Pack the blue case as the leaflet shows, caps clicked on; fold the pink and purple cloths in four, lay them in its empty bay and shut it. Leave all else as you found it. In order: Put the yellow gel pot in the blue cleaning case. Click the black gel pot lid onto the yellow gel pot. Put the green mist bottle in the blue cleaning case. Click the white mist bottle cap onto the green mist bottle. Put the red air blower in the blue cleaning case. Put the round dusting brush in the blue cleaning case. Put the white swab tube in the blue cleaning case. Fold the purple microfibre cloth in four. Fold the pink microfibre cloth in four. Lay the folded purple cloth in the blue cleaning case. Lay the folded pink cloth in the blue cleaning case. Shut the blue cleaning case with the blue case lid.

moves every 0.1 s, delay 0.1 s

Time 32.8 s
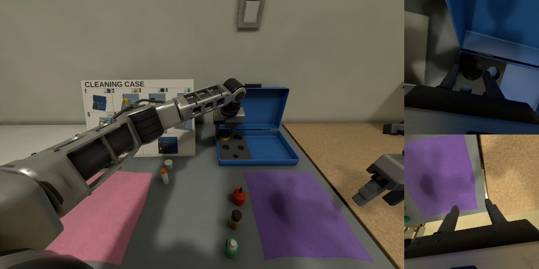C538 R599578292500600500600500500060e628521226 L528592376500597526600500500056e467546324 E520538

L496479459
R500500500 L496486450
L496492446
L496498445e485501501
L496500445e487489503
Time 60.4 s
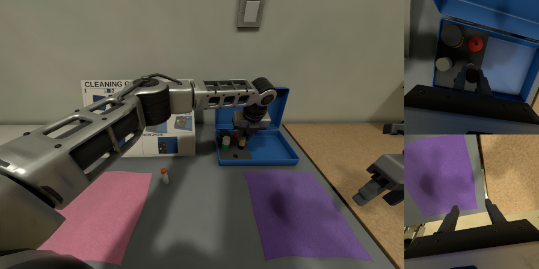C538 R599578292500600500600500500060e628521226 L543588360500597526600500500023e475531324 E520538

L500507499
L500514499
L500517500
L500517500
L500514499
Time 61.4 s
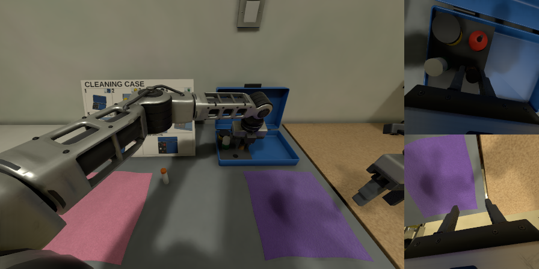C538 R599578292500600500600500500060e628521226 L543598360500597526600500500031e475536323 E520538

L500488500e500490501
L498476499
L490468495
L480467490500500500503
L467478484
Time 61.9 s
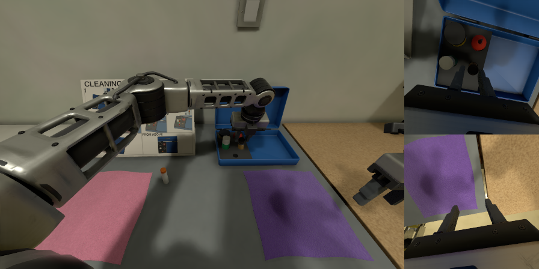C538 R599577292500600500600500500060e627521226 L540586358500597526600500500031e472530324 E520538

L458490479
L453497477e450495504
L452499476499500500503e449495500
L451501475e449496496
L451502475e452501493
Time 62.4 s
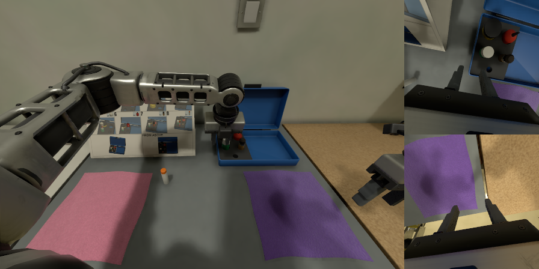C538 R599578292500600500600500500060e628521226 L516582347501597526600499500037e447526327 E520538

L452501476e452500489
L452501476499499500503
L452501475
L452501475500500501500
L452504476
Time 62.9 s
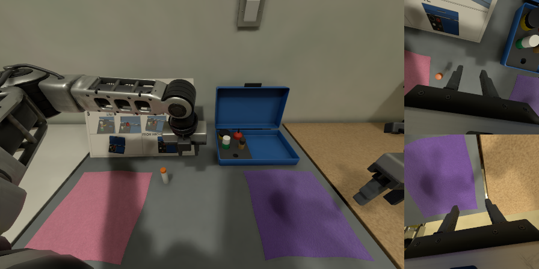C538 R599577292500600500600500500060e628521226 L489581333501597526600499500040e420525320 E520538

L456507478
L469511484
L483514491499500500503
L493509497
L498503499
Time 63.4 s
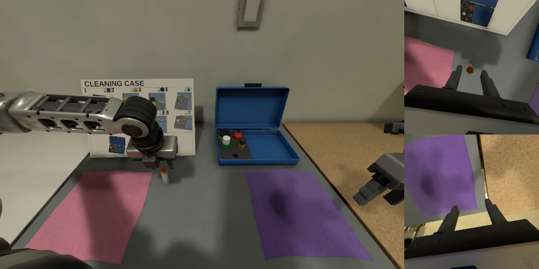C538 R599577292500600500600500500060e628521226 L472586325501597526600499500043e400529308 E520538

hold
hold
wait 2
L500510500500500500495
L500520501500500500491
L500522501
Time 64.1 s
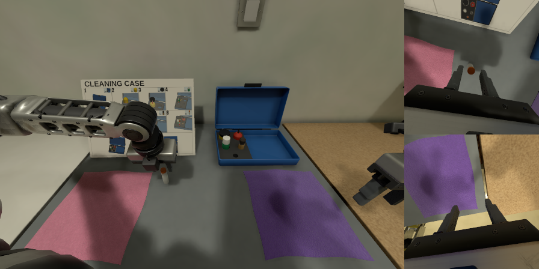C538 R599577292500600500600500500060e628521226 L472590325501597526600500500034e400530308 E520538

L499519500500500500491
L499512499e503501501
L500505500500499501500
hold
L500500500500500500500
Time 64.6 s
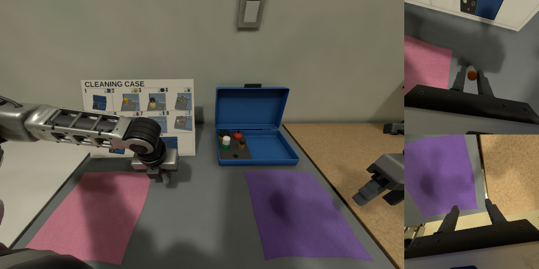C538 R599577292500600500600500500060e628521226 L472597325499597526600501501025e401532308 E520538

hold
L500500499500500500483
hold
L500500500
hold
L501494500
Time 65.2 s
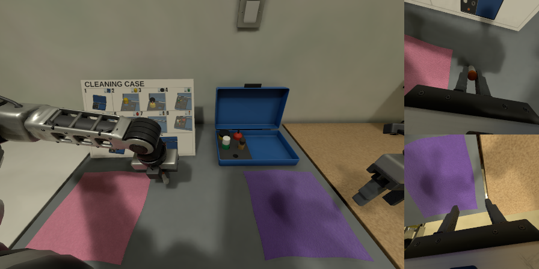C538 R599577292500600500600500500060e628521226 L472597325499597526600501501017e401532309 E520538

L501482500
L509472504
L522467509
L535470514500500500500
L543479517
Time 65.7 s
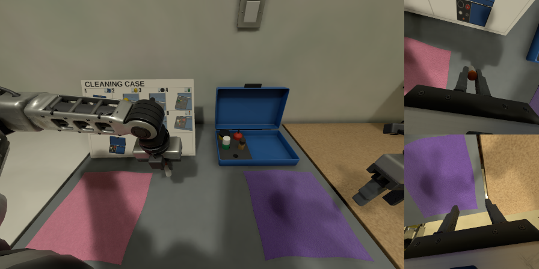C538 R599577292500600500600500500060e628521226 L477586327500597526600500501017e405529312 E520538

L548489518e547490526
L550495519
L550498519
L549500519
L549501519
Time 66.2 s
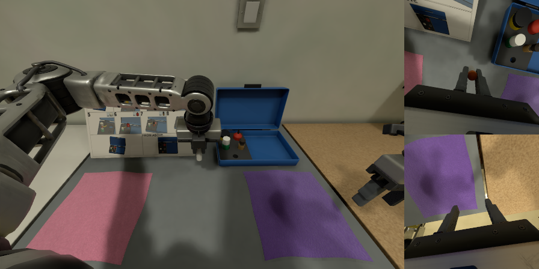C538 R599578292500600500600500500060e628521226 L503580337499597525600501501017e432525325 E520538

L550502519
L549503519e548500502
L545505518
L534510514
L519516508
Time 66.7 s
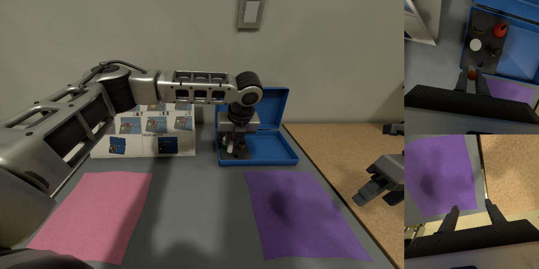C538 R599578292500600500600500500060e628521226 L530581346499597525600501501017e459526327 E520538

L507515504
L501508502
hold
hold
hold
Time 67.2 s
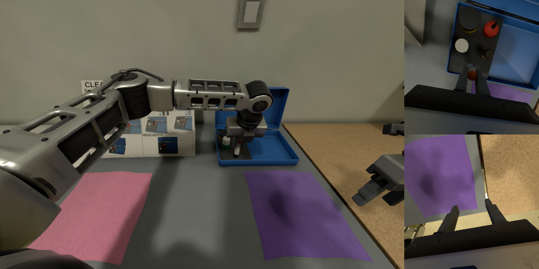C538 R599578292500600500600500500060e628521226 L536586348500597526600500501017e464529326 E520538

L499507501
L499514501
L499518501
L500518500
L500515499
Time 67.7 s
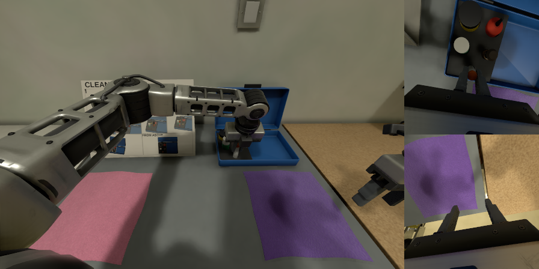C538 R599578292500600500600500500060e628521226 L535593349500597526600500501017e464532326 E520538

L500510500500500500510
L500505500500500500508
hold
hold
L500498500
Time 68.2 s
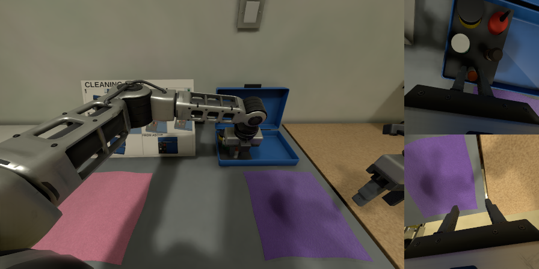C538 R599578292500600500600500500060e628521226 L535596349500597526600500501025e464534326 E520538

L500489500
L501479498500501500500e498486501
L502476487500505501500
R500501499500501500500 L503479476499510502505
R500503497500508500500 L504488469497519503500
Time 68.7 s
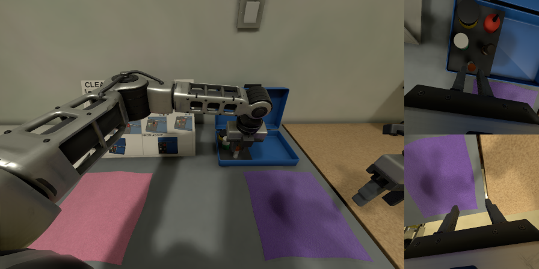C538 R599578292500600500600500500060e628521226 L536588345500597526600501495025e464530326 E520538

R500506494500516500497 L505497465496526504503
R500510491500525500500 L506504460496529504500
R500513489501532500500 L506508455496531504504e505500499
R500513488501534500500 L506509453496531504500
R499513488500534501496 L506508453496530504503
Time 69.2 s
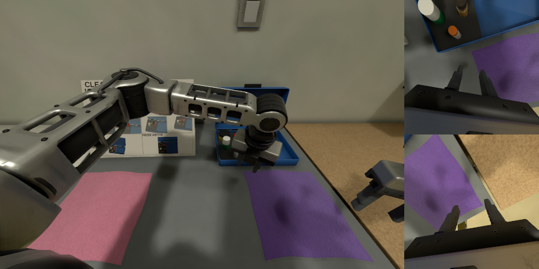C538 R599583288500600501591500458057e628523222 L539588323505598518584506445037e465528326 E520538

R500514488500534501500 L506508452496530505500
R500514488500535500500e502503487 L506509452496530505504
R500513487500535500500e501502489 L506509452496530504500
R499512488500534501496e501504488 L505508453496530504503
R500513488500534501500e500505490 L505508454496530504500
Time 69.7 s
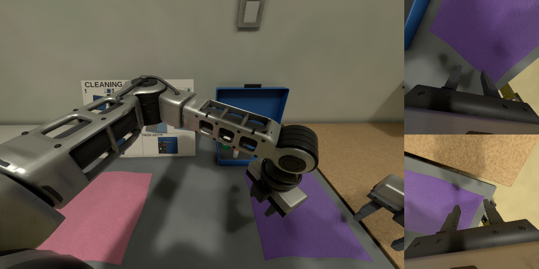C538 R599590281500600501545501411049e629526216 L542593296504600508539506408047e474531324 E520538

R500513489501533500500 L505508456496528504500
R500510491501526500500 L504506466497522503500
R500507493500518500500 L502504477498514502500
R499504497500510500500 L501502489499507501500
R500501499500503500500 L500501497500502500503
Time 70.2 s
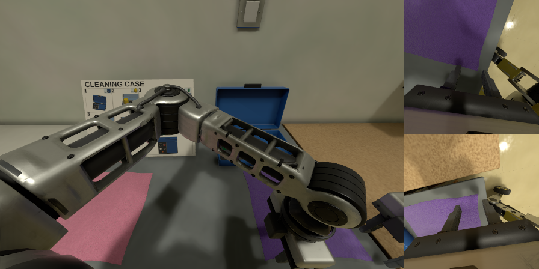C538 R599596276500600502499502400049e629528211 L543596277500600502498502400047e485534319 E520538

L500500500500500500500
hold
hold
hold
E492502
E469509
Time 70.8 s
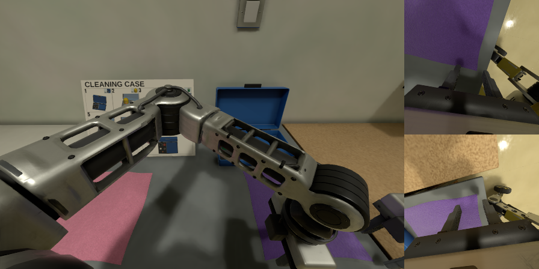C538 R599596276500600502498502400049e629528210 L543596277500600502497502400050e486534319 E520538

E436518
E405526
E385531
E382532
E395529
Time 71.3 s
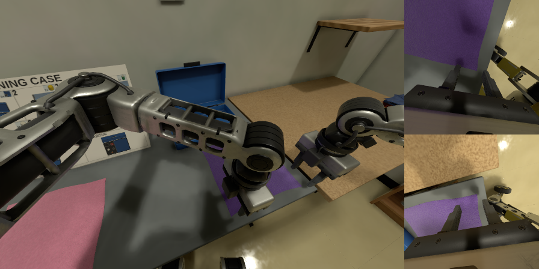C544 R571593313499600502539502408049e626526266 L521593292499600502539502408050e451532306 E496545

E424521
hold
hold
hold
hold
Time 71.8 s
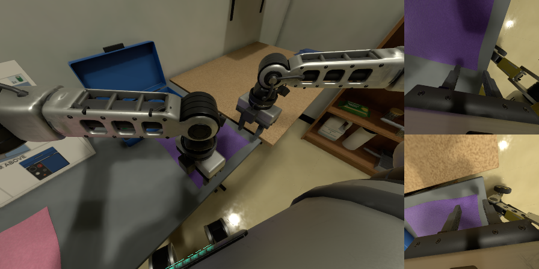C550 R542592333499600502567502426049e609524306 L500592296498600502566502425050e430530287 E477550

hold
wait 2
R499508500 L500508499
R499516499 L500516499
R500519499 L500520499
R500519499 L501520499
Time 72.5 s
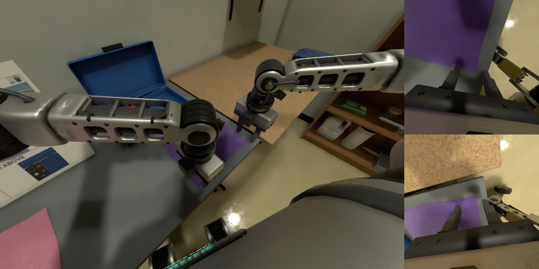C550 R541596332499600501567502426049e608525307 L500597295498600502567502425050e430532286 E477550

R500516500 L500516499
R500512500500500500490 L500512500500500500489
R499507501 L498507502
R498503503500500500490 L497504503500500500484e499497500
R497503504 L496504504
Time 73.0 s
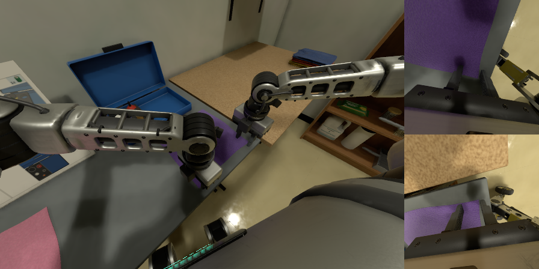C550 R541602333498600502567503426030e607527308 L500602296498600503567503426030e430536286 E477550

R497503504500500501490 L496504503500500500490
R495503506 L495504505
R496503505501500501491 L496504504500500501490
R495503506 L495504505
R496503505501500501495 L495504504501500501495
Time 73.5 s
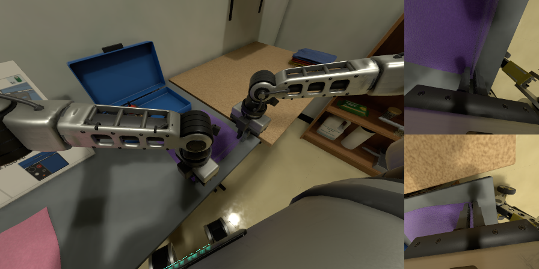C550 R539602335497600503567504426008e606527310 L498602298497600503567504426009e429534286 E477550

R495503506 L494504506501500501495
R496503506 L493504506
R496503505 L494504506
hold
R499503502500500500490
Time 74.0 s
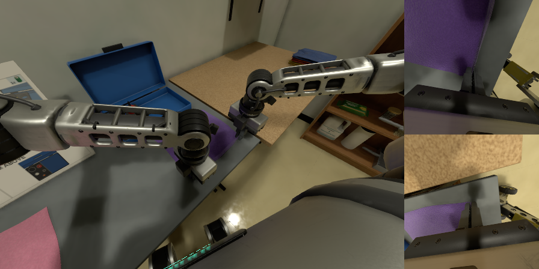C550 R537602337497600503567505426003e604527311 L497602299497600504566505425003e429534286 E477550

hold
R500502501 L498503502500500500500
R505498495499500499500 L503498496499500499500
R510491490497500498500 L508492491497500498500
R507479492497500498500 L507480492497500498500
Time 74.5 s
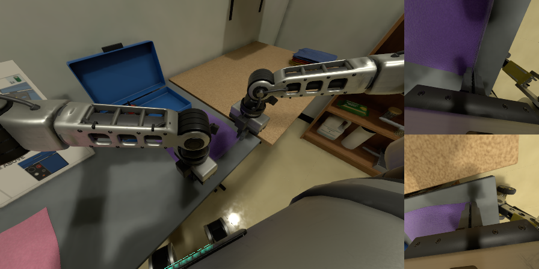C550 R539601335498600502567503426002e605527310 L498601298498600502566503425003e429534286 E477550

R501470499 L501471498
R491469510499500499500e490486508 L490469510
R482472520e481486517 L481471520
R475478528e473488522 L475478527
R472486531 L472486530
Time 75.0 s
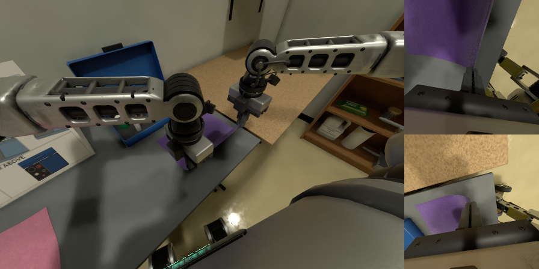C550 R535586340500600499567500426002e603522312 L494586303500600501567501425003e425527285 E477550

R471494532 L471495532
R471502532 L470502532
R472511531 L471511531500500500500
R473519530 L474518529e493507496
R478527525 L478527524e497510498
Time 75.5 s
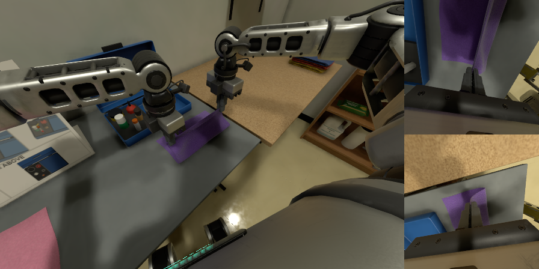C550 R519586357500600499567499426002e584520324 L478587320500600500567500425003e417527282 E477550

R484532519 L483532518
R489527513 L488526513
R492518509501500500512 L492517509500500500511
R493510508 L493509508
R492505509500500500505 L492505508500500500517
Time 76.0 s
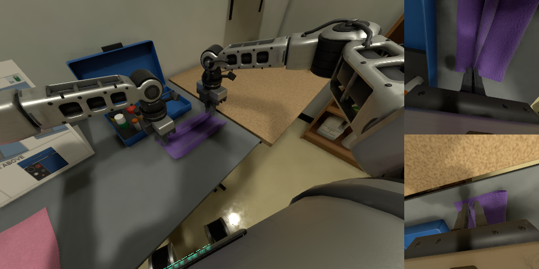C550 R511599366500600500567500426014e571526329 L470599329500600500567500425014e417533281 E477550

R489502513 L489502512
R486499516 L486500516
R484495517 L485496517
R485491516 L486490516
R490483511 L490482511
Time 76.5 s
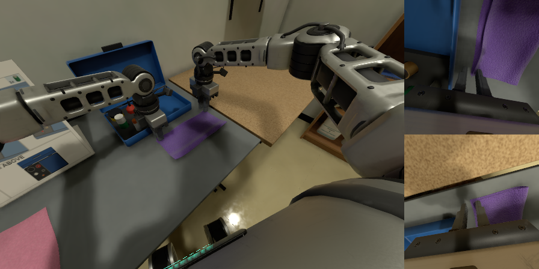C550 R504598374500600499567500426020e561528331 L463599336500600499566499425020e418534282 E477550

R496477505501501500503 L495476506
R500479499501503500503 L498473502e498482500
R503486495500507500506e506490500 L498474498500500500503e494483499
R505492494499516500500 L489474486
R506497493499526500507 L479476474500500500503
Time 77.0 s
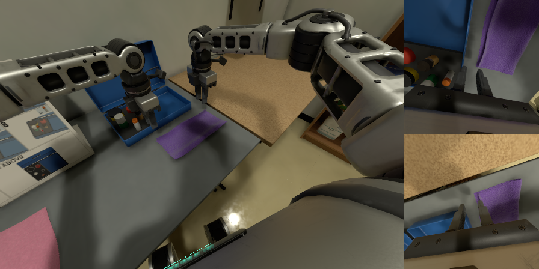C550 R503589375500600500560500420029e559524331 L460585338500600500566500425023e417528281 E477550

R507501492499530500500 L472485465
R507501491500531500507 L469494461500500500503
R508502490500531500500 L467500459e461496464
R508503490499531500507 L467502458499500500503e465499463
R508503490499531500500 L468502459e467501459
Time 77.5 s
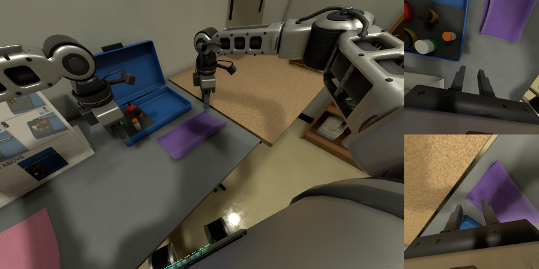C550 R507589370499600499506499400050e566522330 L444580318500600501566500425032e396523267 E477550

R508503490499531500507e511497498 L468502459499500500503e472500458
R508504490499531500500 L467502459
R507502490499530500506 L467501459500500500503
R508503490499530499500 L468502459
R507502491499529500503 L468502459499499500504
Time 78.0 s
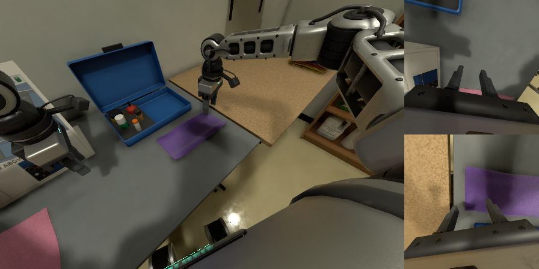C550 R511592364498600498449498414063e572521329 L425581295500600501566500425038e380525242 E477550

R506502493499522500500 L467502459
R504502495500515500500 L467502459499500500503
R502501498500508500500 L468502460
L468502460500500500503
L468501460
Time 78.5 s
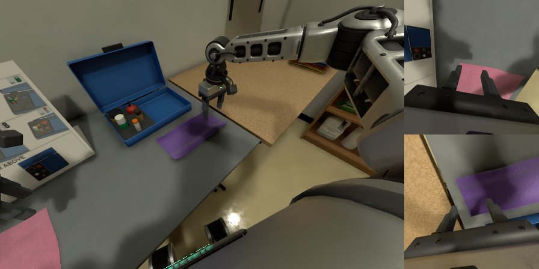C550 R514592362498600498425497434066e576521327 L407582273500600500567500426048e375526211 E477550

L470501462
L477501470
L484501480
L492501490
hold
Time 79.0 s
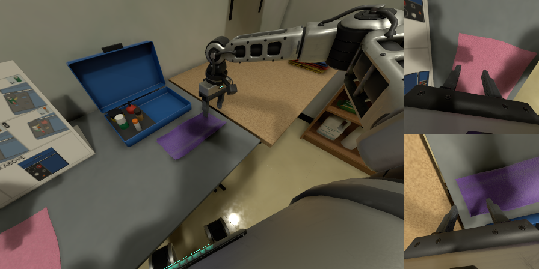C550 R514592361498600498425497433066e576521328 L394583257501600501567500426048e381527186 E477550

hold
hold
R499508500500499500500
R499516501
R499520501500499500500
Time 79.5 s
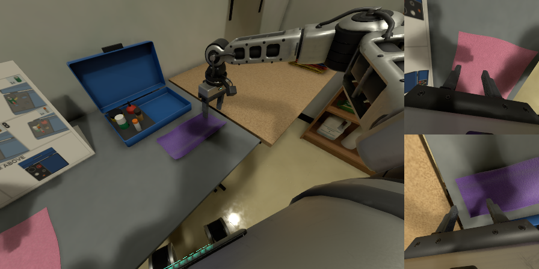C550 R513595361498600498426497433066e576522328 L394583256500600500567500426048e381527185 E477550

R499519501500498500500
R500516501
R500512501500500500487
R498507498
R495505495499500501479
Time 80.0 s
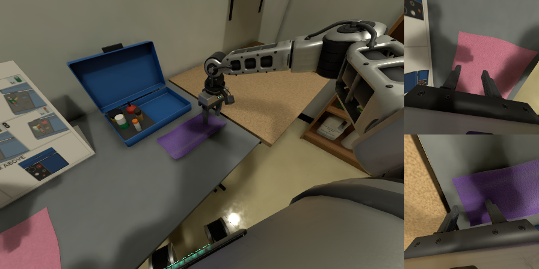C550 R513602363498600499427498432053e574526329 L394583256500600500567500426048e381527185 E477550

R493505492
R494505493499500501490
R493505492498499501490 L499500500
R494505493498500501490
R493505492497500502490
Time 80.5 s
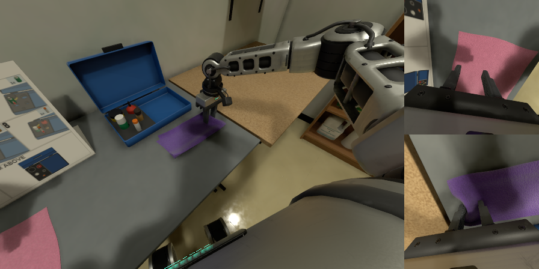C550 R511602360497600497427496431030e573526329 L394583256500600500567500426048e381527185 E477550

R494505493497500503490
R494504492496500504490
R492504491495499505490
R493504492495500504500
hold
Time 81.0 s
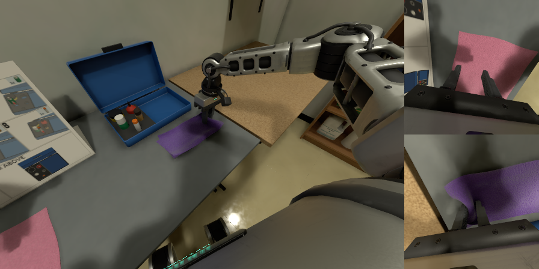C550 R508602358492599493428489432017e573527329 L394583256500600500567500426048e381527185 E477550

R497505496498500502494
R497505496499499502494
R498504497
hold
hold
R497493495502500497490e495491501
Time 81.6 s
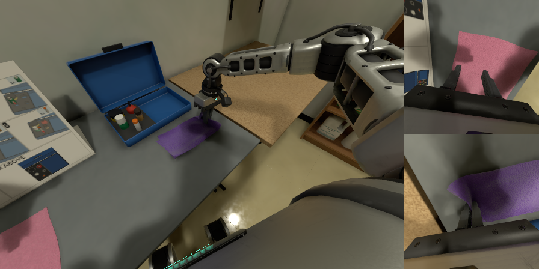C550 R507602357490599492428487432004e574528329 L394583256500600500567500426048e381527185 E477550

R494481493505500493500e491483502
R490470490509500490500e487477502 L500500500
R486468485511500488500e477475503
R480471481512500487500
R476479477512500487500
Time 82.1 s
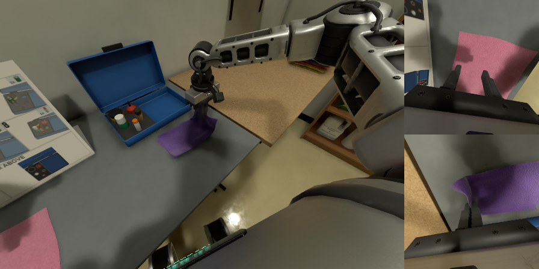C550 R503591352504600504427506431003e568518329 L394582256500600500567500426048e381527185 E477550

R473487474512500488500
R472494473511500488500
R473503474512500487500
R474513475512500488500
R478523479508500491500
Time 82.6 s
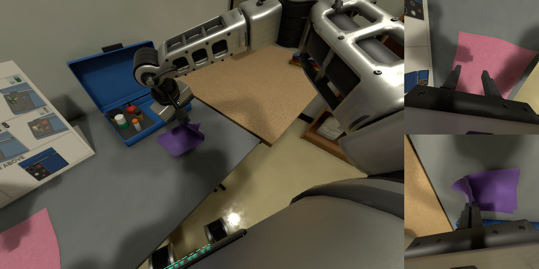C550 R488585339528592526433538437003e541511329 L394582256500600500567500426048e381527185 E477550

R483529483505500495500
R487527487501500499500
R490519491498500503511
R492509492494500507500
R492503492490500510506
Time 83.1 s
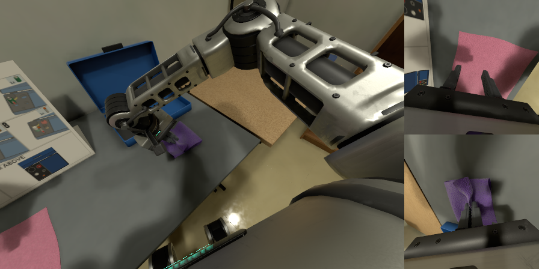C550 R479598330534588533436547440014e524519326 L394583256500600500567500426048e381527185 E477550

R489502489488500512500
R485501486487500513500
R483499484487500513500
R483497483488500513500
R485488486490500511500e512498503
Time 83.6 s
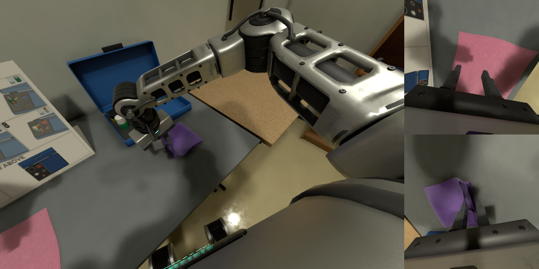C550 R472599323513598512428518433020e532522329 L394583256500600500567500426048e381527185 E477550

R488479488492500509500 L501500501500501500500
R493480487495500505500 L504502508500506500500
R499486483498498501508 L509505517500513500500
R501492476500489500500 L514509527500520501500
R500496468501479500510 L518510535501526501500
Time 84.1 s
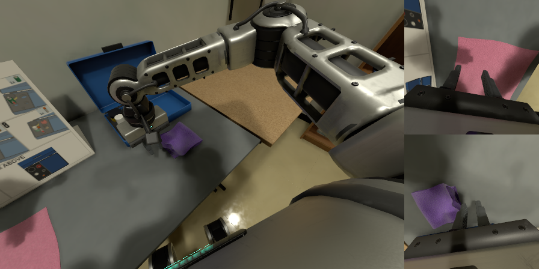C550 R467590315500600500428500431028e536520329 L396583260500600500559500419048e379527190 E477550

R500501462501474500500 L521511538501528500500e489499548
R500503457501473499508 L521511538501528500500e492498548
R501505455500473499500 L521510538501528500500
R501505457500475500503 L519510535501527500500
R500503467500482500500 L515508527501521500500
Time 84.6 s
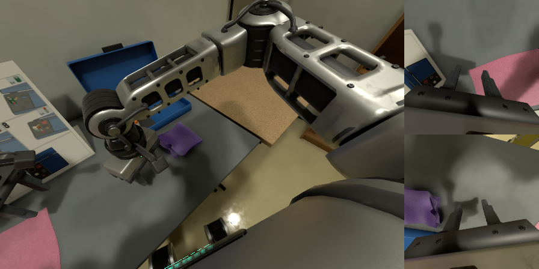C550 R467591293500600502468502405046e528519327 L407589280500600501510501401048e375527216 E477550

R500502478500488500500 L510505518501513500500
R500501489500494500500 L505502509501506500500
L501501503
R500500500
L500500500500500500500
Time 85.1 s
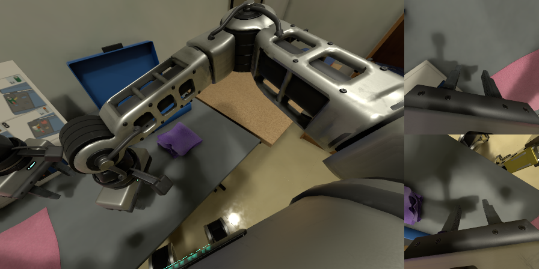C550 R467592283500600502488502401049e522520325 L412592289500600502487502401048e376529226 E477550

B500500501
B500500506
B500500515
B500500526
L499500499 B500500536
B500500545
